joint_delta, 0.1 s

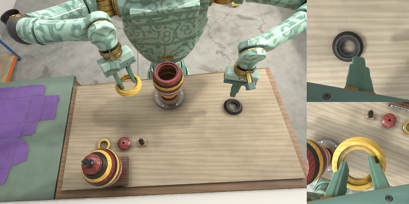R joints 121 51 -90 129 129 -100 81, 411 -159 1117, 27 14 -95, 49 -87 1, 35. L joints 104 65 -102 129 104 -89 76, 424 251 971, 22 -7 -97, -30 -95 0, 0. Torso joints 316. Base. Camera 771 -21 1679, -43 -8 -90, 5 99 -11

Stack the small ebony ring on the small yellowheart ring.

R539419509507532513559502 L448504489464440539471500 B500500500
